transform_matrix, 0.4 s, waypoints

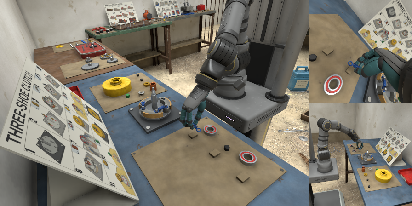R 438 174 49, 0 0 -100, 100 0 0, 7, tips 13 31 104, 20 50 106, 6 52 105. Base. Camera 731 495 405, -39 -75 -54, -86 51 -8
matrix: -0.003 1.000 -0.002 0.438 1.000 0.003 0.004 0.174 0.004 -0.002 -1.000 0.049; gripper: 0.007; thumb: 0.013 0.031 0.104; index: 0.020 0.050 0.106; middle: 0.006 0.052 0.105
base: 0.000 0.000 0.000

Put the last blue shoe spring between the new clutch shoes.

matrix: -0.299 0.949 0.105 0.438 0.954 0.297 0.030 0.056 -0.003 0.109 -0.994 0.132; gripper: 0.000; thumb: 0.014 0.043 0.100; index: 0.019 0.042 0.103; middle: 0.005 0.047 0.103
